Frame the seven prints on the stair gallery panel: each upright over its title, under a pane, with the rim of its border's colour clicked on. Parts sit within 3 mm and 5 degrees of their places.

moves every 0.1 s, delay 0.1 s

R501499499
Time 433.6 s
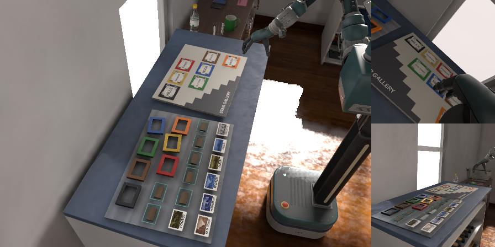C548 R594725571500600499402500519096t515488623i521606624m504606625r487607622l472604602e684644606

hold
Ri501500500r500489501l500498501
R501500498i502500500m501500500r500458494l502476507
Ri502500500m502500500r502437467l506446496
Rm502500500r503450448l507439468
Rl505462455
Rl501489465
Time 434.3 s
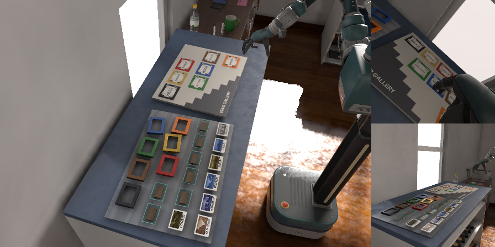C548 R594725570500600499402500519096t515488623i523606624m506606625r490540580l478541586e684644606

Rl500500486
Rr500501495l501500495
R501499499l501501497
R501499502500501501500r500500498l501500498
R500498507500503501500r500500499l500501499
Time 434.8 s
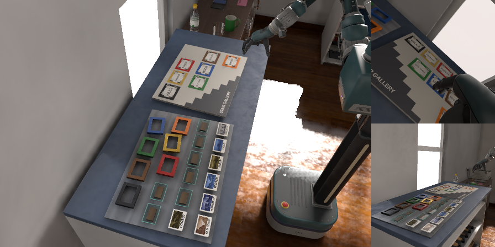C548 R594725571500600499402500519096t515488623i523606624m506606625r490540567l479538561e684644606

R500496513499504502500
R501495518498506503500
R502496523498508503500
R502496527497509503500
R503497531497510503500
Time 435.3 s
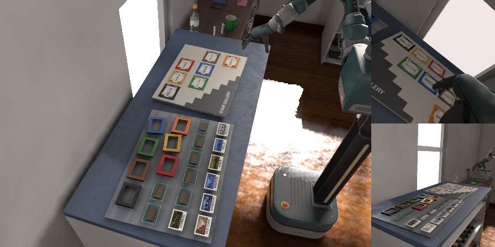C548 R594723580495600496405497530096t515488623i523606624m506606625r490540566l479539560e692650610

R505500533496512504500e521526514
R505503534495513504500e523532516
R506507534494513503500e521536515
R506512533493512503500e519541514
R506517530492512503500e518545513
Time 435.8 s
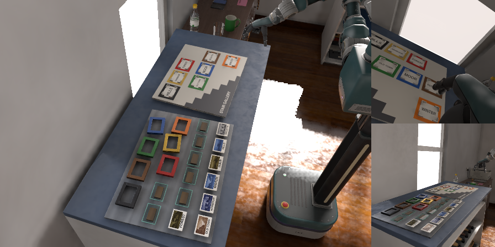C548 R596725599487598488414495551096t515488623i523606624m506606625r490540566l479539560e703667618

R504522524491512502500e512548511
R501527517490511501500e505552509
R497532510489509500500e499554507
R492536501489507499500e493554505
R486538491489505499500e485554501
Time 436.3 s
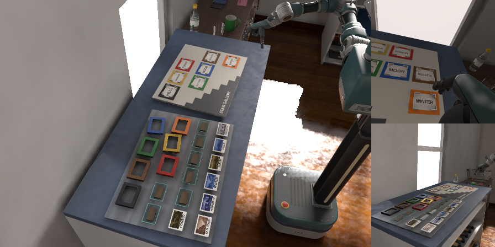C548 R595739609481594472426505567096t515488623i523606624m506606625r490540566l479539560e704695622

R480538480489502498500e478551498
R475536469490500497500e468550494
R470532459492498497500e461547490
R467528449493495497500e456540487
R465522442495493497500e451533483
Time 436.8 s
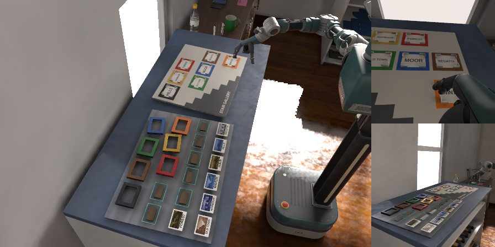C548 R582758594485588455427521565096t515488623i523606624m506606625r490540566l479539560e686722618

R464516435497491497500e447527480
R465509430499490498500e443519476
R467503428502489498500e443512473
R470497427504488499500e443505470
R475494426505488499500e444498468
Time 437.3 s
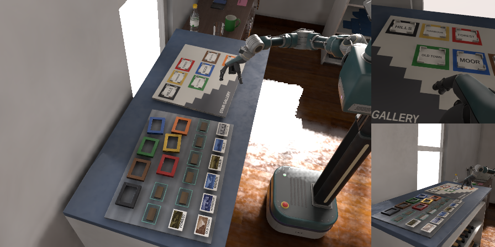C548 R563764557499588452418526550096t515488623i523606624m506606625r490540566l479539560e654731605

R480492428507489499500e448492467
R484491432509489500500e451487465
R488490436509490501500e456483465
R492490441510491501500e461481465
R495489448511492502500e465478465
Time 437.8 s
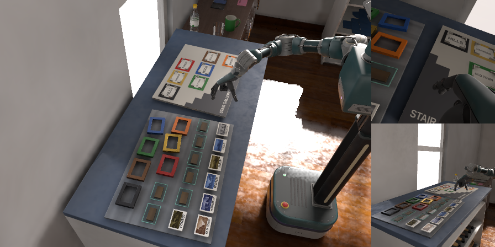C548 R554760521508594466409521536096t515488623i523606624m506606625r490540566l479539560e628724586

R496489454511493503500e470478466
R498489459511494503500e475479468
R499489464511495504500e480480471
R499490470510496504500e483481472
R499491476509497504500e487483476
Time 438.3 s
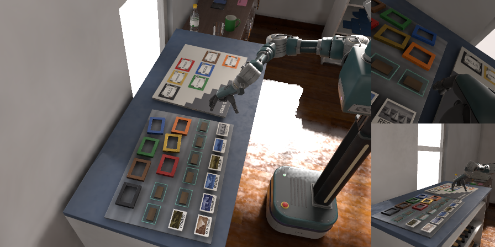C548 R551755500506599487404509528096t515488623i523606624m506606625r490540566l479539560e615712569

R500493480508497504500e490486480
R501494484506497503500e492488483
R501495488504498502500e495490489
R501496493503499502500e497493493
R501498496e499500496
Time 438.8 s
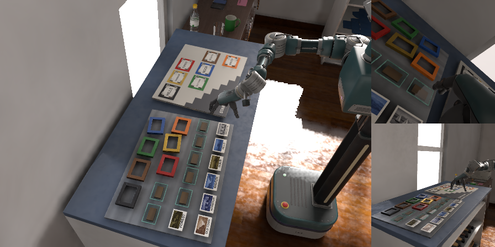C548 R551752492501600499403501524096t515488623i523606624m506606625r490540566l479539560e612706561

Re500501499
hold
hold
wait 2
R502499498
hold
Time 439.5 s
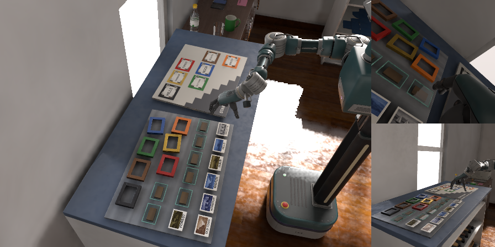C548 R551752491500600500403500524096t515488623i523606624m506606625r490540566l479539560e612706561

hold
hold
R501504499t500505501i500492501m500495500
R501510499t500510501i500487501m500489500
R501519499t500508501i501493501m500488500
R501526499t500506500i501495500m500495500
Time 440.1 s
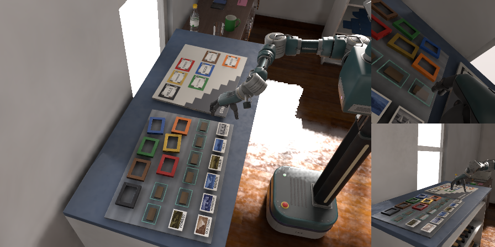C548 R551754491500600500403500524086t515495624i523595626m506598625r490540566l479539560e612708561

R500530499i501500500
R500529499t500512501i499494500m500495500r500500499l500500499
R501522499t500503500i500499500m500498500
R502513499t500511501i499495501m500495500e501504500
R501506500t500497500i500501500m501500500
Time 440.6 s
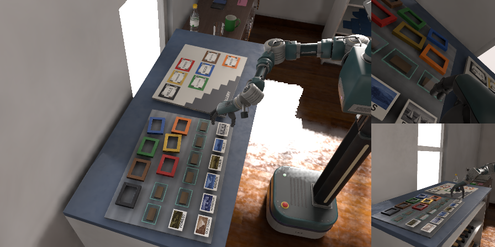C548 R551768491500600500403500524072t515504625i524591626m506592625r490540566l479539559e613715560

Rr500500501
R501500499t500494499m500501500l500500501
hold
R501500499t500500499i500499500m500497500
R502505499t500505500i500497500m500495500
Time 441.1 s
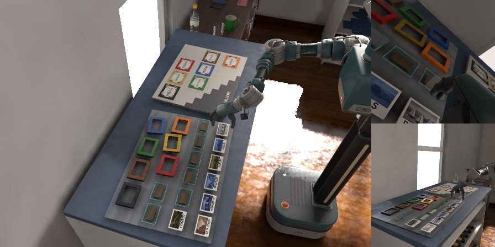C548 R551769491500600500403500524075t515501624i524592626m506592625r490540566l479539560e613715560

R503511499t500506500i500497500m500495500
R503514499501500500500t500506500i500497500m500495500
R502514499t500505500i500497500m500495500
R501510499t500505500i500496500m500495500
R501507499t500505500m500495500
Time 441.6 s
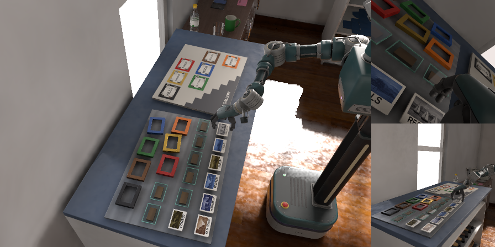C548 R552775491500600501403500524061t515509624i523587626m506584625r490540566l479539560e614718559

Rt500504500i500496500m500495500
Rt500504500i500496500m500495500
Rt500499500i500496500m500499500
Ri500496500
Ri500495500
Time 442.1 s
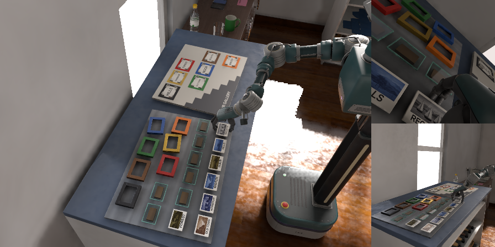C548 R552777491500600500403500524053t515512624i523581626m506579626r490540566l479539560e614719559

Ri500495500
Ri500495500
Rt500505500i500499499m500498499r500500499l500500499
Rt500511499i500497499m500495499r500500497l500501498
Rt501517499i500494499m500493499l501500497
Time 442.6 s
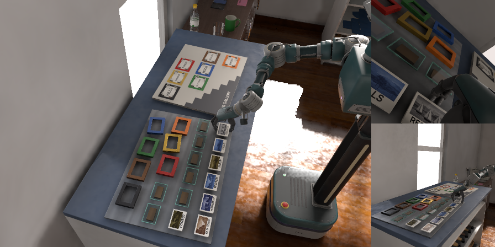C548 R552777491500600500403500524052t515511624i524578625m506578625r490540566l478539559e614719559

Rr500500497l501501497
Rt501515498i499491499m500492498r500500497
Rr500500497l501500498
Rr500500497l500500498
Rr500500497l500500498
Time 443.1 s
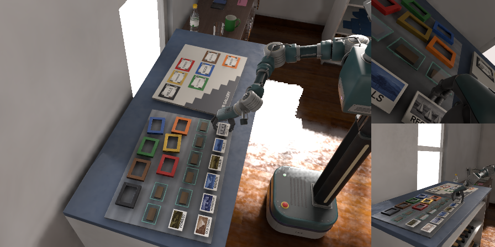C548 R552777491500600500403500524049t515513624i524577625m507578625r490540561l479540555e614719559

hold
Rr500501497l500501498
hold
R501495499
R501489501r499501499l500501498
R501480507
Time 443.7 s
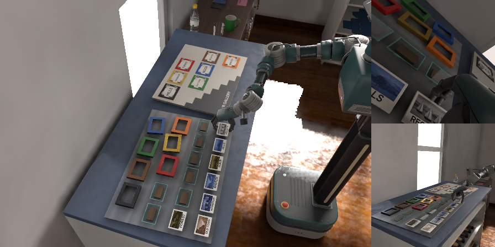C548 R552775491500600500403500524049t515513624i524577625m507578625r490541557l479541552e614718560

R501476517e501485517
R499478533t502515498m499493499r500502499e506486529
R498484546500501499500e511489536
R498491554500502499500e516493540
R499495555500502499500e519494540
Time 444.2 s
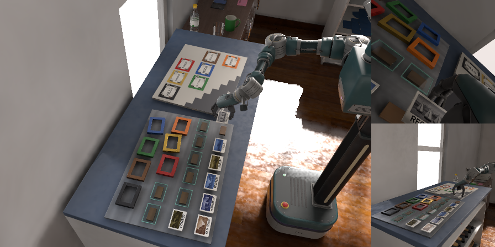C548 R551765508501600500403500525049t516513624i524577625m506577625r490543556l478542551e618712576

R499499555e521495538
R498499555501501499500
R498500555501501498500
R498500555
R498500555500502499500e523495527
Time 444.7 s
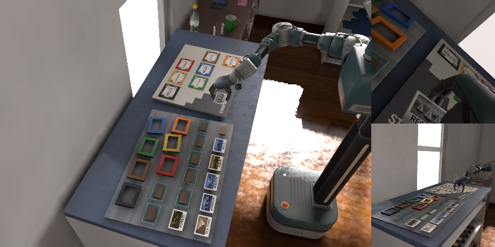C548 R550765538503600501404503527049t516513624i524577625m506577625r490543556l478542551e631710594

R499499555e522494524
R499499555501501499500e521494521
R498499555501501499500t500515498
R498499555500502499500
R498499555
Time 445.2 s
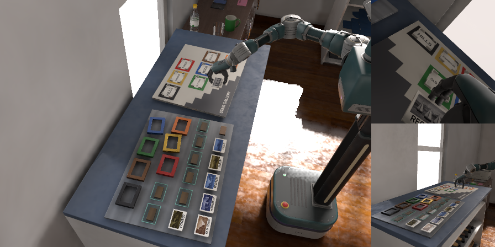C548 R549765569505600501405504529049t516513624i524577625m506577625r490543556l478542551e642707605

R498499555501501500500
R498499555501501500500e512496509
R499500554501502499500e510494507
R499499554
R498499555500501499500
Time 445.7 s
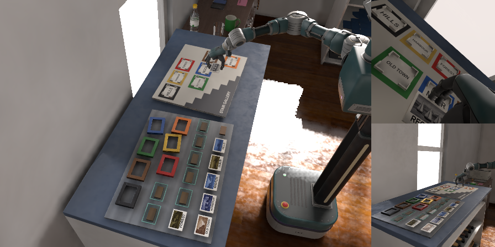C548 R548765599507600502405506532049t515513624i524577625m506577625r490543556l478542551e649705610

R498499555500501499500
R498500553
R499501551501501500500
R500507542501502500500
R500511531
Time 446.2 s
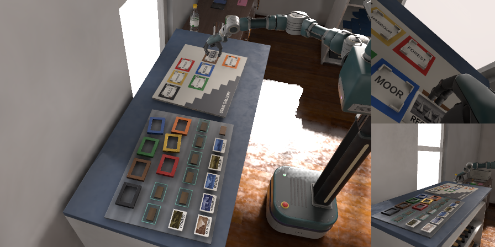C548 R546766629508600502406507534049t515513624i524577625m506577625r490543556l478542551e647707609

R500513516
R500510505
R501506499
hold
hold
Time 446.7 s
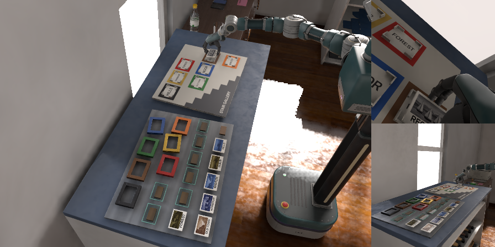C548 R546771636508600502406507535049t515513624i524577625m506577625r490543556l478542551e645709607

hold
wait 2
R502498497
hold
R501498498
hold
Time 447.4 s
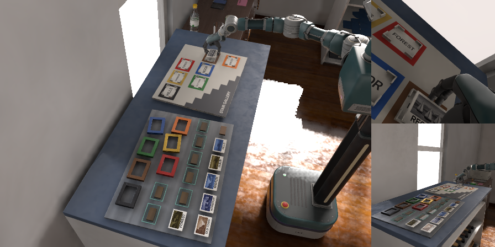C548 R546771636508600502407507535049t515513624i524577625m506577625r490543556l478542551e645709607

hold
R500502499501499498500
R498506500503499498500
R498507499502499499500
R501507499
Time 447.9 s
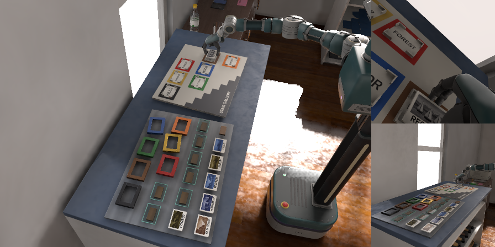C548 R545774636510599505406508534049t515513624i524577625m506577625r490543556l478542551e643710605

R502504499
R502502498
R501500496t499515498m501493498
R500500496
R500500497498500500500
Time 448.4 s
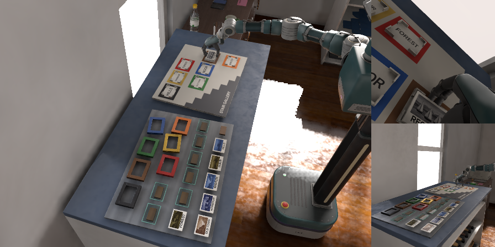C548 R545775636510599505406508534049t514513624i524577625m507578625r490543556l478542551e642711604

R501500498497500501500
R500500499497500502500
R500500500499500502500t502515498
R501501500501500504500e504500503
R502502499502500507500
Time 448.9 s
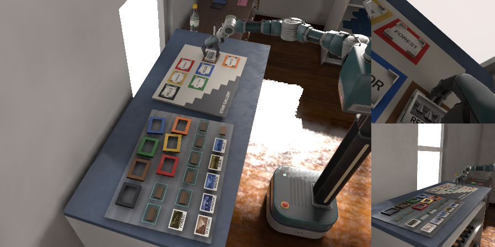C548 R544776636506600502406505534049t515512624i524576625m507577625r490543556l478542551e643711605

R503501499502500505500
R502501498501500502500
R501500498
hold
Rt501512499i499495500m499495499
Rt500504500i500498500m500498500
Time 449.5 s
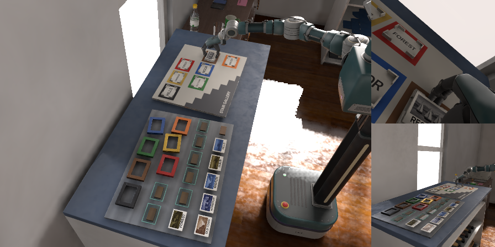C548 R544776636501600503406500534049t515512624i524576625m507577625r490543556l478542551e646711607

R502501498t500499500i500501500m500501500
Rt500499500i500501500
R502500499t500498500i500502500m500502500
R501499499t500498500i500503500m500502500
R501497499t500495500i500508500m500506500r500499501l500499501
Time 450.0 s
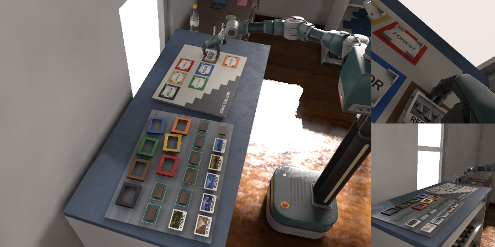C548 R544776636501600503406500534054t515510624i524578625m507579625r490543556l478542551e646712607

R501493498t500491500i500516500m500512500r500499502
R501487497i500514500m500511500r500498506l500499504
R501480490i500507500r500499504l501499504
R500476481t500499500i500501500m499503500r500499507l501499506
R498478466500499500500i500499500r500499505
